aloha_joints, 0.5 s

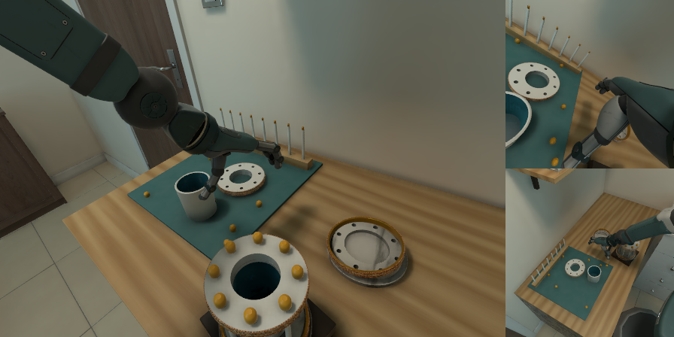R joints 3 25 118 -1 4, 596 -14 126, 2 4 -100, 99 -11 1, 96, tips 15 -31 111, 21 124 112, 4 125 113. Torso joints 619. Base. Camera 403 -362 425, 44 70 -57, 79 -61 -13
[0.058, 0.437, 2.065, -0.019, 0.067, 1.00, 0.015, -0.031, 0.111, 0.021, 0.124, 0.112, 0.004, 0.125, 0.113, 0.619, 0.000, 0.000, 0.000]

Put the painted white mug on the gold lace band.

[-0.135, 0.308, 2.206, -0.019, 0.010, 1.00, 0.015, -0.031, 0.112, 0.021, 0.124, 0.112, 0.004, 0.126, 0.112, 0.619, 0.000, 0.000, 0.000]
